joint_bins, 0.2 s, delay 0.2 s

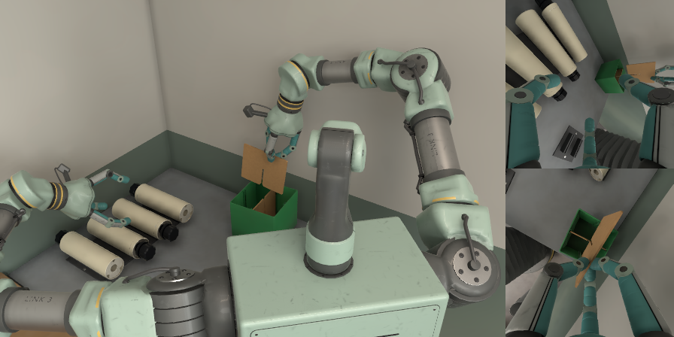R joints 125 11 -127 77 -66 69 -112, 589 -21 1020, 16 22 -96, 77 -64 -2, 0, tips 0 -9 146, 7 4 145, -5 4 145. L joints 61 78 -56 94 -72 64 -65, 535 376 966, 49 -67 -55, 38 -40 83, 98, tips 0 57 147, 49 -29 147, -49 -29 147. Torso joints 285. Base. Camera -463 166 1676, 83 -10 -54, -14 -99 -3

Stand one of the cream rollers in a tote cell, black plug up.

128 128 128 128 128 128 128 12 128 128 128 128 128 128 127 127 129 139 122 114 129 82 151 142 176 128 128 128 128 128 128 128 128 128 128 128 128 128
